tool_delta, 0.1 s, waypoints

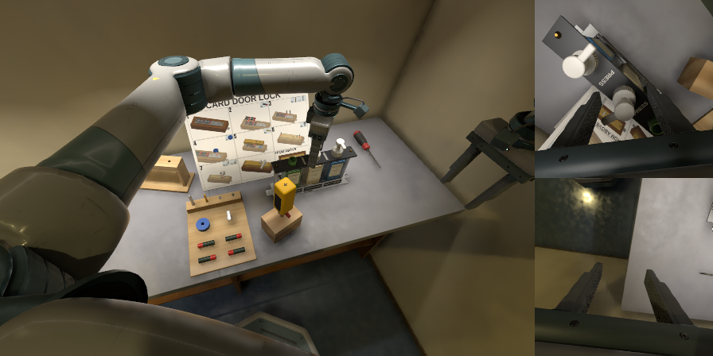R 463 442 311, 0 100 0, -26 0 97, 68. L 151 509 497, 0 100 -1, -39 -1 -92, 73. Base. Camera 662, 0 78 62, 100 0 0

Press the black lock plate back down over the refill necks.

R501500500500500499500 L500499500500500476500 B500500500
